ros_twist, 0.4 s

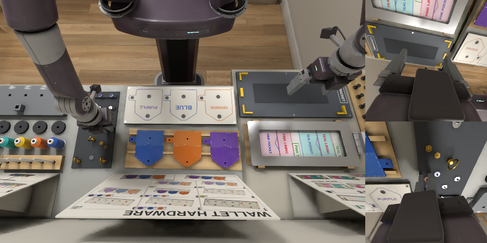R 459 -233 29, 0 1 -100, 17 -99 -1, 10. L 379 411 177, 0 0 -100, 0 -100 0, 94. Base. Camera 654 41 682, -32 -1 -95, -1 100 0

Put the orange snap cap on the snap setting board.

right_twist: {linear: {x: 0.000, y: -0.001, z: -0.017}, angular: {x: 0.00, y: 0.00, z: 0.00}}
right_gripper: {position: 0.010}
left_twist: {linear: {x: 0.000, y: 0.000, z: 0.000}, angular: {x: 0.00, y: 0.00, z: 0.00}}
left_gripper: {position: 0.094}
cmd_vel: {linear: {x: 0.000, y: 0.000}, angular: {z: 0.000}}
